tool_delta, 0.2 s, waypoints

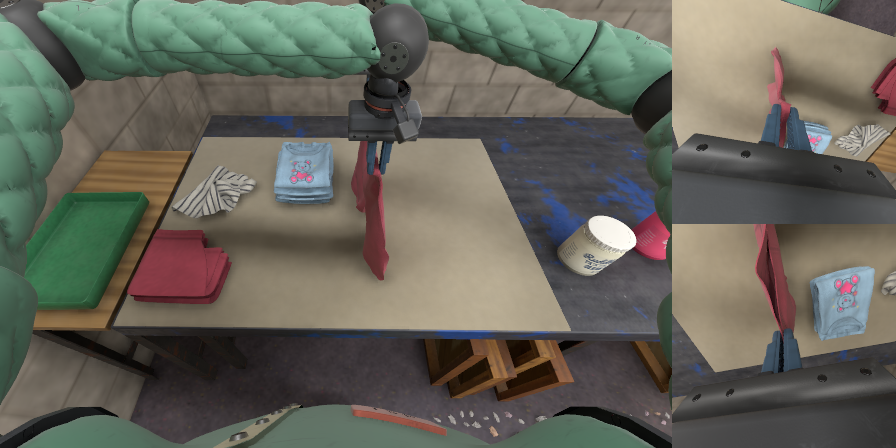R 84 369 649, 0 100 0, -100 0 1, 3. L 75 369 424, 0 100 0, -100 0 1, 11. Base. Head 0 52. Camera 1521, 0 79 61, 100 0 0

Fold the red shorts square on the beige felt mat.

R495509484500500500497 L495509484500500500495 B500500500
